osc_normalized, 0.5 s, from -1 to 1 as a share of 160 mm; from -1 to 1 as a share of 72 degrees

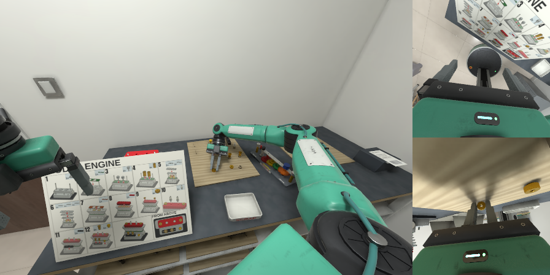R 548 -361 26, -49 52 -70, -72 -69 -1, 21. L 411 122 317, 0 0 -100, 0 -100 0, 110. Base. Head -32 33. Camera 131 -48 559, 71 -44 -55, -53 -85 0

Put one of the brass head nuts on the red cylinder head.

[-0.003, 0.004, 0.067, -0.015, -0.012, 0.000, 0.99, 0.000, 0.000, 0.000, 0.000, 0.000, 0.000, -1.00, 0.000, 0.000, 0.000, 0.000, 0.000]
